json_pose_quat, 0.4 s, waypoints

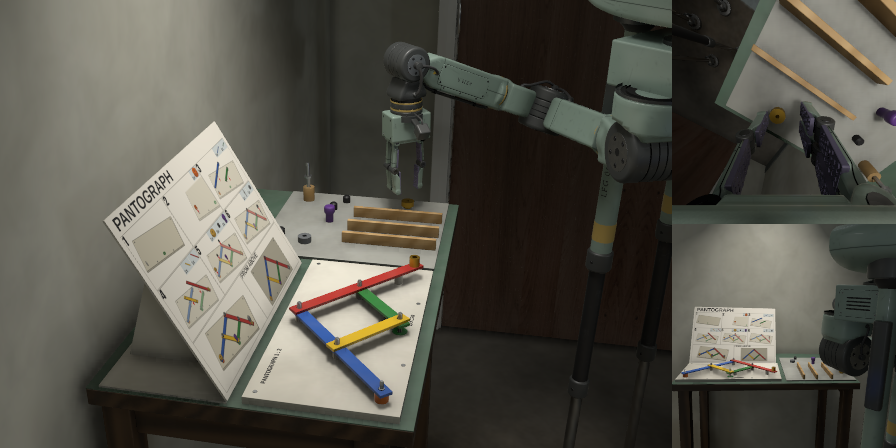R 408 -414 66, -1 3 -100, 96 -28 -2, 40. Base. Camera 1481 759 706, -55 -72 -42, -79 61 0
{"arm": {"position": [0.408, -0.414, 0.066], "rotation": [0.015, -0.801, -0.598, -0.002], "gripper": 0.040}, "base": [0.000, 0.000, 0.000]}

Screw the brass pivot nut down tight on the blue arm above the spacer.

{"arm": {"position": [0.394, -0.422, 0.046], "rotation": [0.013, -0.784, -0.620, 0.006]}}
